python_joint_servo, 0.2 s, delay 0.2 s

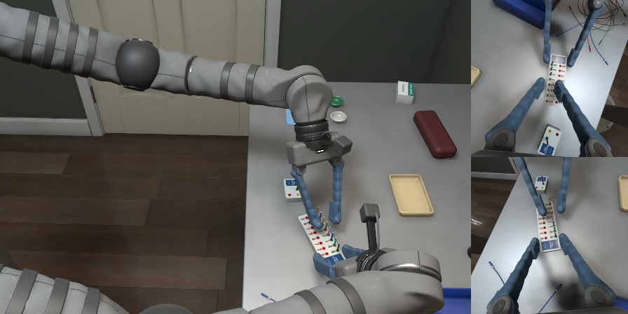R joints 58 18 -41 39 -126 102 -120, 670 -131 22, -5 67 -74, 100 9 0, 44. L joints 61 4 -51 46 -132 87 -83, 678 -50 40, 5 -56 -83, -100 -9 0, 22. Camera 387 -575 779, 15 70 -70, 98 -22 -1
right.servo_j([1.011, 0.306, -0.719, 0.687, -2.206, 1.777, -2.102])
right.gripper.move(0.044)
left.servo_j([1.061, 0.069, -0.888, 0.809, -2.311, 1.518, -1.453])
left.gripper.move(0.022)

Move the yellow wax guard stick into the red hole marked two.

right.servo_j([1.004, 0.303, -0.719, 0.680, -2.208, 1.770, -2.106])
right.gripper.move(0.034)
left.servo_j([1.064, 0.066, -0.891, 0.803, -2.312, 1.517, -1.455])
left.gripper.move(0.018)
